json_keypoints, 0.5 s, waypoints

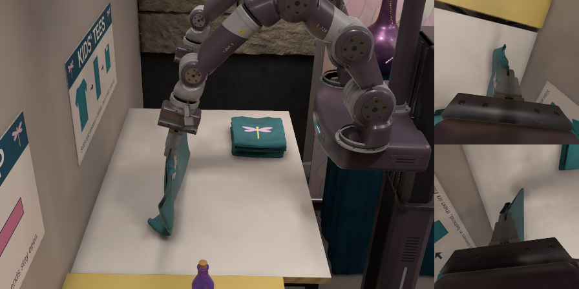R 556 -206 307, 25 1 -97, -97 -5 -25, 4. L 535 228 309, 26 1 -96, 96 5 26, 3. Base. Camera 356 1358 967, 5 -87 -49, -100 -6 2
{"right": {"points": [525.6, -207.4, 422.8, 567.5, -205.7, 309.7, 544.7, -206.8, 303.7]}, "left": {"points": [503.8, 226.8, 425.0, 546.6, 228.5, 312.3, 524.3, 227.3, 306.2]}, "base": [0.0, 0.0, 0.000]}

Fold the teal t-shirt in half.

{"right": {"points": [487.5, -208.1, 379.5, 516.8, -206.6, 262.7, 497.1, -207.6, 259.5]}, "left": {"points": [465.9, 226.2, 381.4, 496.0, 228.0, 264.8, 476.3, 226.9, 261.4]}}
